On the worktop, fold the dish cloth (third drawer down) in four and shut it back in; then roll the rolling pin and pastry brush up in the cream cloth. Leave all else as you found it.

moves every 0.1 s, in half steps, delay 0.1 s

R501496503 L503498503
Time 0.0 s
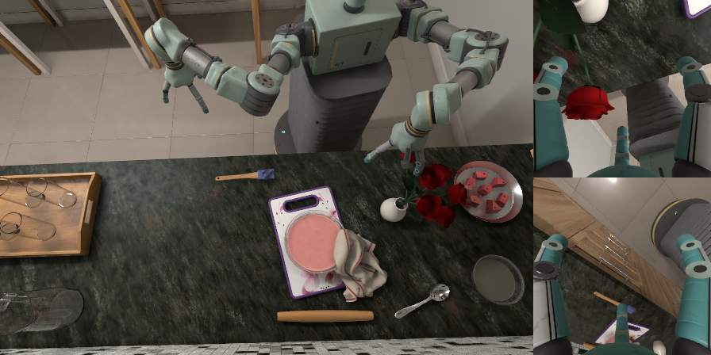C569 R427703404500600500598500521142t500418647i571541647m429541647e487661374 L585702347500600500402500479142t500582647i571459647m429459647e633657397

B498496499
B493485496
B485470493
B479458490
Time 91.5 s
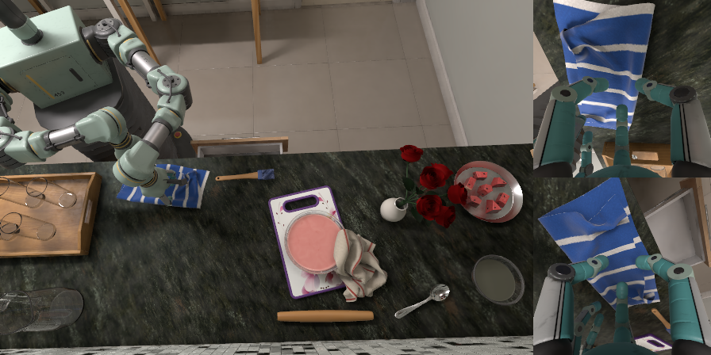C569 R385726350504600493588500548042t500471647i525515647m475514647e314672342 L408726329497600507545507411041t500528646i525485647m475486646e422682393

R458494444509470493500 L537494560488484508500
R478498446505454493500 L514498557491470507500
R498502450502442494500 L494502553493458506500
R511504451500436494500 L482504551496450505500
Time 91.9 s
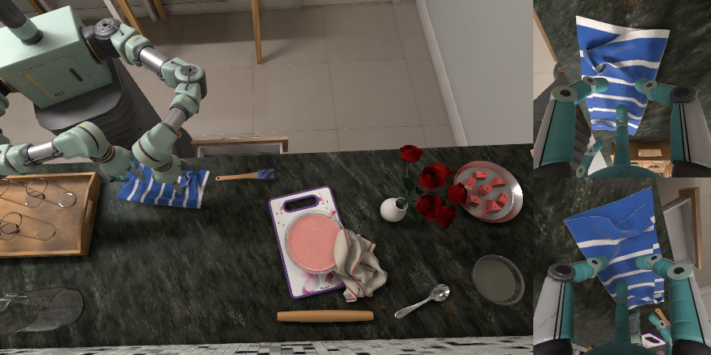C569 R378725342508600499581494559042t500471647i525515647m475514647e303673335 L415725337493600499549503413041t500528646i525485647m475486646e432685404

R517504451498434493500 L476504551496446505500
R519504452498432493500 L474504550496444505500
R520504454498432493500 L474504550496444505500
R521506457498432493500 L471506546496444505500e517526533
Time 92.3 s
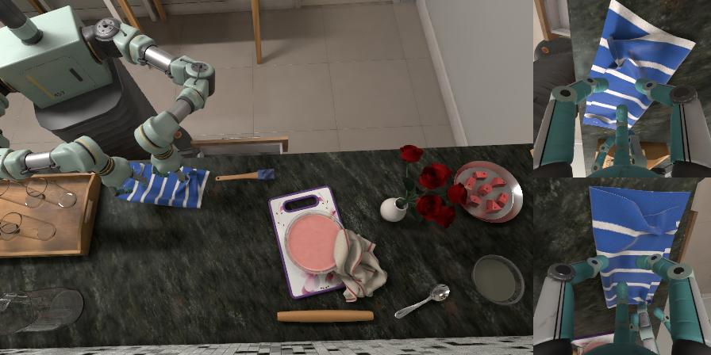C569 R381726334511599503556491583042t500471647i525515647m475514647e304674335 L412726345491599494571503430041t500528646i525485647m475486646e437691412

R525508465498430495500 L470508538497442503500e513522527
R527512474498430495500 L467512530497440503500e507522516
R530518484496430494500 L462516519499436502500e499526502
R533522494496432494500 L460522510499434502500e497522497
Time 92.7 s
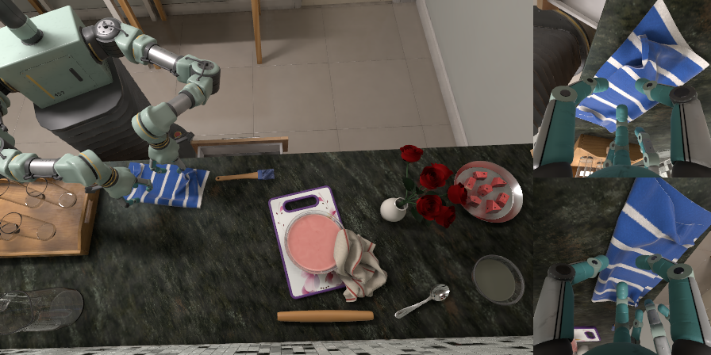C569 R385728328512599507522491597042t500471647i525515647m475514647e308674338 L408728351491599489589503454041t500528646i525485647m475486646e439696417

R533524498495432496500 L457524505500432500500
R534526501495434496500 L459526501500434500500
R529530503495440496500 L462532502500440500500e488524482
R525536503497448497500 L468536500500450500500e489524485
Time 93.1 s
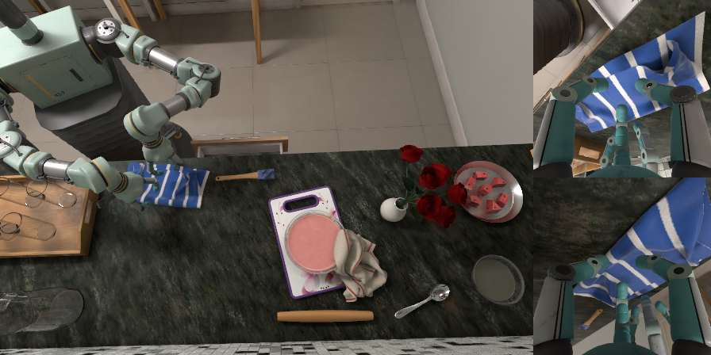C569 R391732327511599509485492599042t500471647i525515647m475514647e316677344 L402732352495599487599503488041t500528646i525485647m475486646e439699416

R516540504496464499500 L476540501500464500500e492526493
R509540504498476499500 L482540502500476500500e496522499
R503534503 L488534502e499514502
R499524504 L494524500e501504503
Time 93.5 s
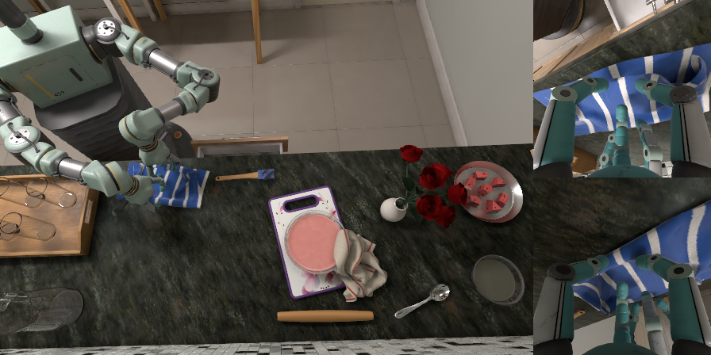C569 R394738327510599511463494593042t500471647i525515647m475514647e323681349 L398738352498599486599503511041t500528646i525485647m475486646e437703414

R495512502 L497512501e501504503
L497504501e501504503
Le500502500
hold
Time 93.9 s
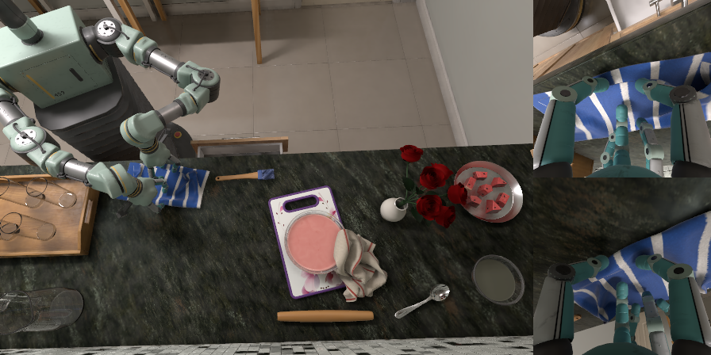C569 R395741327510599511461494592041t500471647i525515647m475514647e324683350 L398741352499599486599503514041t500528646i524486646m475486646e437703415

L500500500500500500500
hold
hold
L497500501i501500501
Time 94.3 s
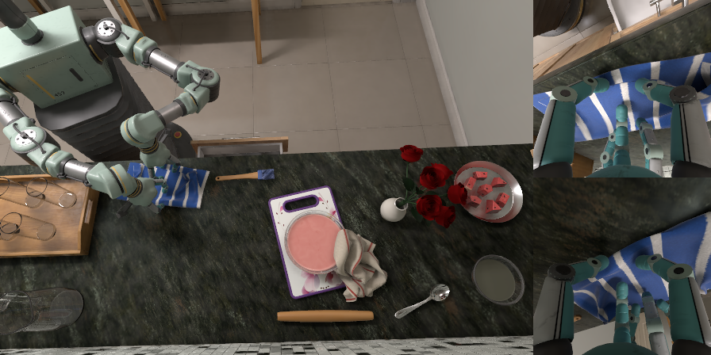C569 R395741327510599511461494592041t500471647i525514647m475514647e324684350 L398741352498599486599504514041t500528646i524486646m475486646e438703415

hold
R494498504 Li502499501
R493498506 Li502499501
hold
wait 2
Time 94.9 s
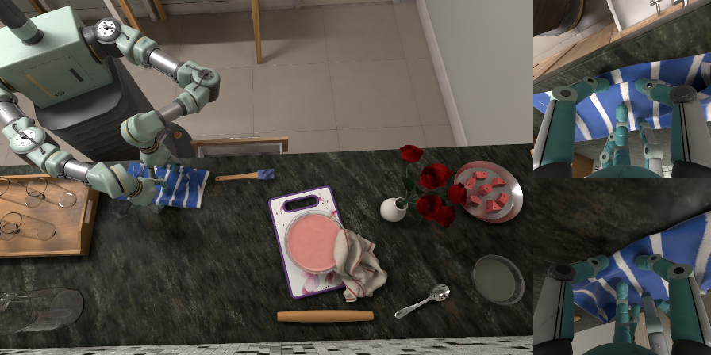C569 R395741327510599511461494592041t500471647i525514647m475514647e324683349 L398741352498599486599504514041t500528646i524486646m475486646e438703415

Li503499501
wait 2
R494500504
R494502504 L497502501
R494506504
R494508504 L497504501
R496510505t500506500i497498501m505497500 Lt500496500i497501501m504502500
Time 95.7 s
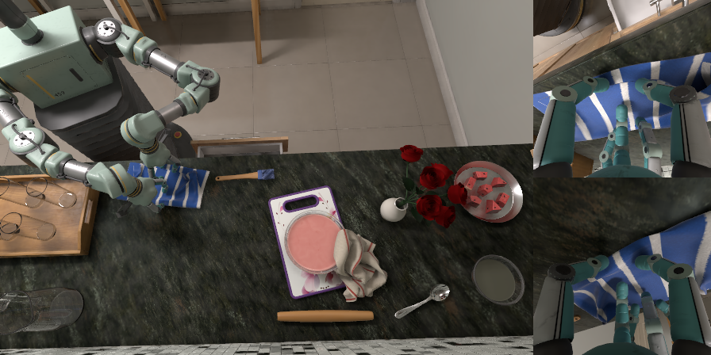C569 R395741327510599511461494592041t500471647i524514646m475514647e323684349 L398741352498599486599504514041t500528646i524486646m475486646e438703415

R496508505
Rt500506500i497498501m505497500 Lt500496500i497502500m504502500
R497506503t500506500i497498501m505497500 Lt500496500i496502500m504503500
Rt500506500i497498501m505497500 Lt500496500
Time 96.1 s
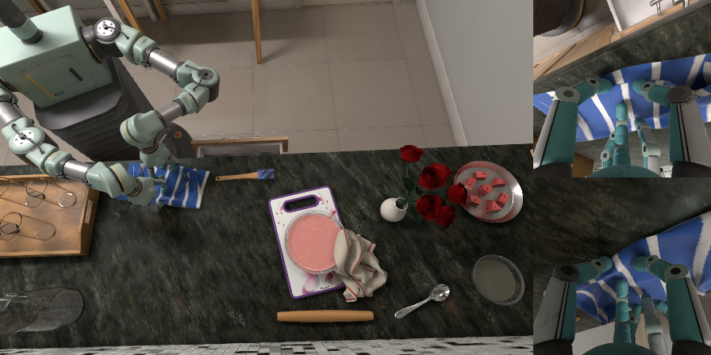C569 R394742327510599510461495592032t500476647i521512646m479512647e323684349 L398741352498599486599504514033t500525646i521488646m479487646e438703415

Rt500506500i497498501m505497500 L500504500t500496500i497502501m504503500
Rt500506500i497497501m505497500 Lt500496500i498502501m504502500
Rt500506500i497497501m505497500 Lt500496500i498502501m504502500
Rt500506500i497497501m505497500 Lt500496500i497502501m504502500
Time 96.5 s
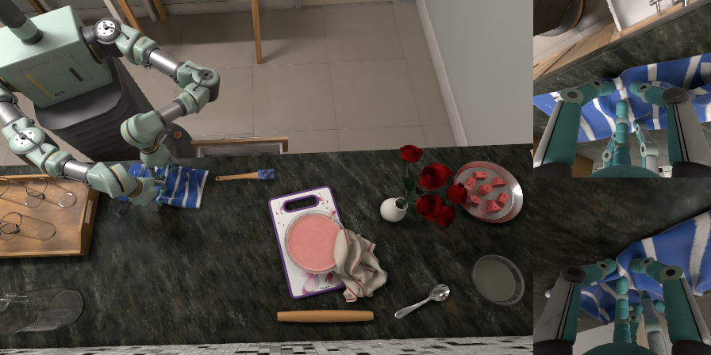C569 R394742327510599510461494592019t500483647i516510646m485509647e324684349 L398742352499599486599503514023t500520646i516490646m483490646e438703415

Rt500506499i496497500m505497499 Lt500496501i497502501m504502500
Rt500506499i496497500m506497499 Lt500496501i497502501m504502500
Rt500505500 Lt500496500i497502500m504503500
Rt500505500i497498501m505497500 L497506501t500495500i497503500m504503500
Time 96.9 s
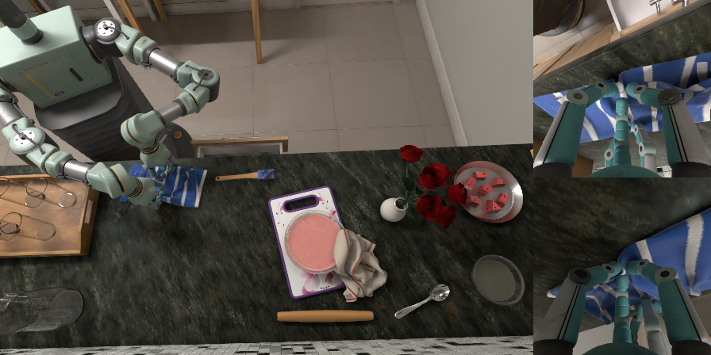C569 R394742327510599510461494592007t500490647i511507646m490506647e324684349 L398742352499599486599503514013t500514647i512492646m487492647e438703415

Rt500506499i501500500m506497499 L497504501t500495500i497503500m505503500
Rt500502499m507496499 L497504501i497502501m505503500
Rt500508496i492494496m510494494 Li497502500m505503499
Rt500517490i480487488m522487484 Lt500501500i496503500m506504499
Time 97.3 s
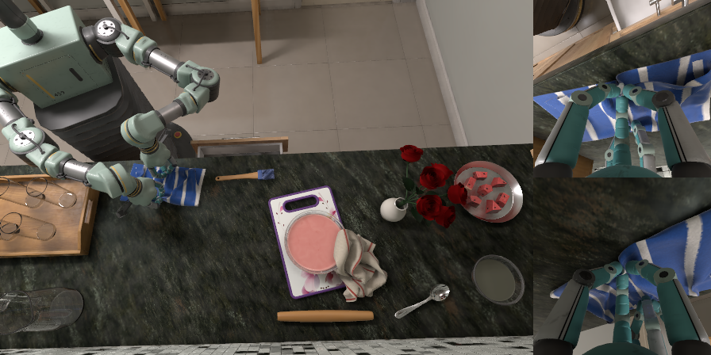C569 R395742327510599510461494592006t500492648i512508647m491506649e324684349 L398742352499599485599503514005t500510647i509494647m491494648e438703415

Rt500526484i470482478m531481473 Li499501500m507504499
Rt500527482i469482475m533480471 Lt500498499i498501499m504502498
Lt500488494i486508491m516508489
L499504502t500479488i475514482m526514479
Lt500473483i469518473m533518470
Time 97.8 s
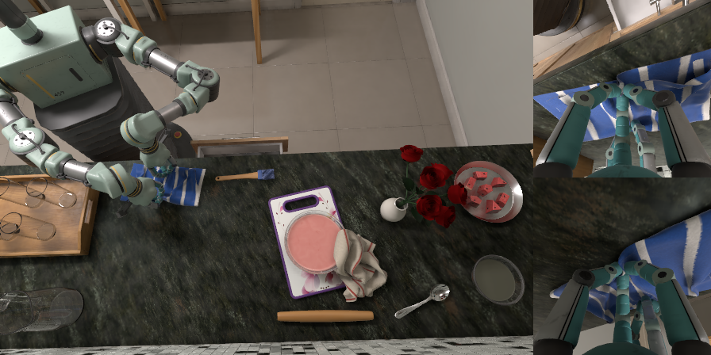C569 R395742327510599511461494592003t500493647i510506646m492506648e323684349 L398741352499599485599503514003t500510647i508495647m492496648e438703415

R497506503
Li470517474m532516472
Lt500477484
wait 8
R494496504 L499494504
R493484508 L496482505502502501500
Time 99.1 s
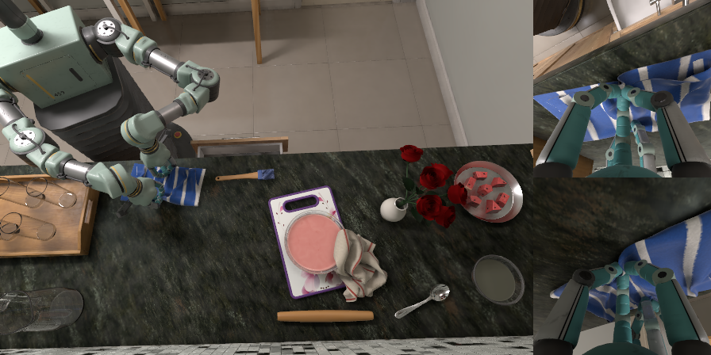C569 R395742327510599511461494592003t500493647i510506646m492506648e324684349 L398742352499599485599503514000t500507646i508496646m493498647e438703415

R489460511500502500500 L494458510502504501500
R485434516500504500500 L490432515500506500500
R479408522500508500500t500521487i475485482m527483479 L488406519500508500500
R473390524500510500500t500515491i483490489m519487486 L487392523500512500500
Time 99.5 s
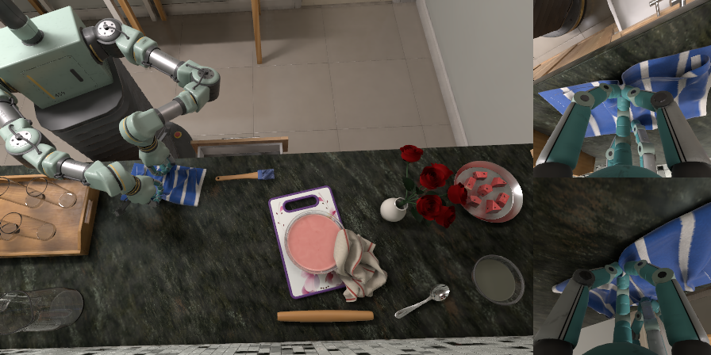C569 R394738328510599511461494592003t500493647i510506646m492506648e322681348 L398737353498599486599504513000t500507646i508496646m493498647e438700415

R472386528502516501500t500514493i485491491m517488488 L490386524502518501500
R471388529502524501500 L495388524502524501500
R470394533504532501500 L500394522502532501500
R467402534506540502500 L503400520500540500500
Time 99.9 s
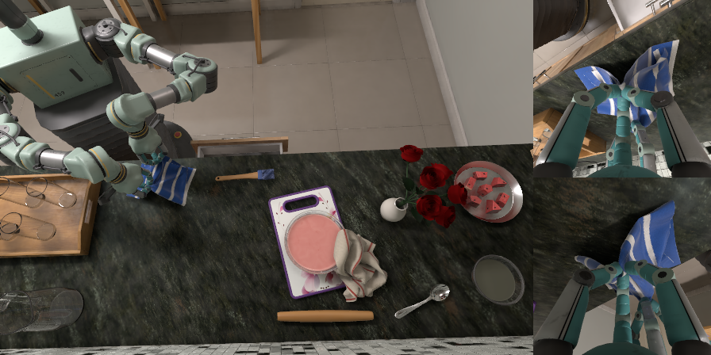C569 R391721332510599510468494595004t500492647i510506647m492506648e317670346 L396721356497599487600504504000t500507646i508496646m493498647e438689415

R466410536506546502500 L505410519500546500500
R466422538507550505500 L507420520500550500500
R467438541505552504500m517488488 L508436518500552500500
R470452544505552504500 L508452518500552500500
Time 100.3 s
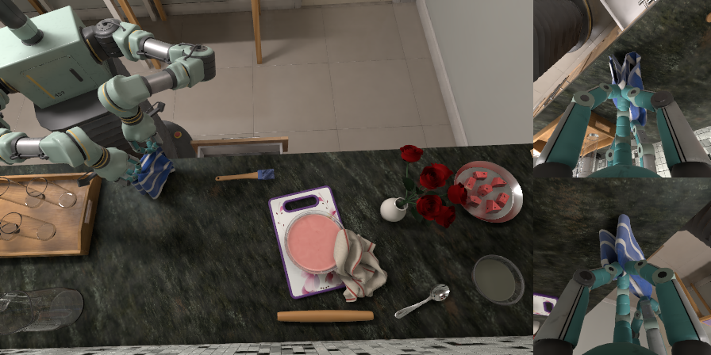C569 R386707337512599510491491599004t500492647i510506647m492507648e311661344 L397707359494599488598504482000t500507646i507496646m493498647e439678417

R473468547505552504500 L508468518500552500500
R474478548505552504500 L508478518500552500500
R474486550505552504500 L508486518500552500500
R476490551502552505500 L508490518500552500500
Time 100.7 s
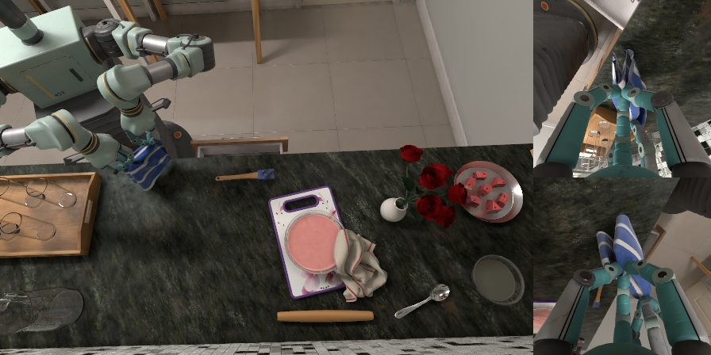C569 R382701344512599509519489598004t500493647i510506647m492507648e306657343 L399701362490599490589504455000t500507646i507496646m493498647e439672420

R477496553505552504500 L507494520502552501500
R479502558507550505500e496514490 L507500520506552502500
R482508562511550504500e501526487 L506508524509550504500
R485514565513550505500i484491490 L503514525514550503500
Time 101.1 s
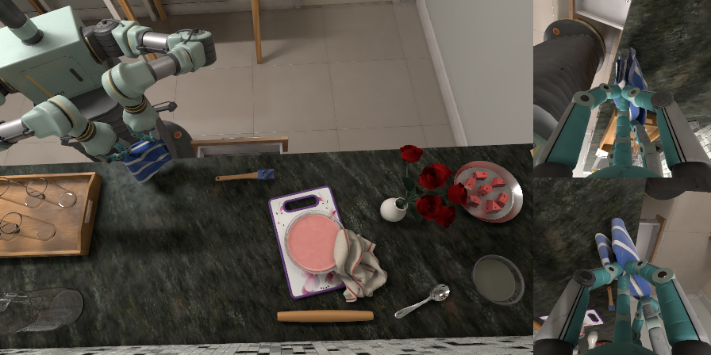C569 R379700352512599508545487588004t500493647i510506647m493507648e303656341 L400700365488599494573505432000t500507646i507495646m493498647e440670423

R489518567515550506500 L502518527514550503500
R488522568517550505500 L502520527516550504500
R488526568517548505500 L502524527515548506500
R489534565516546504500 L500532526515544506500
